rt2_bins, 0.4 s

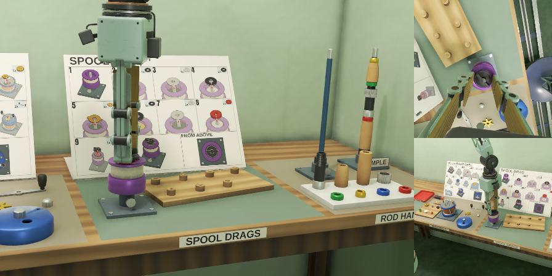R 537 -438 906, 0 0 -100, -90 43 0, 47. Camera -459 -206 1170, 90 -36 -23, -36 -93 4

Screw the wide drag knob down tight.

0 128 128 128 128 128 90 206
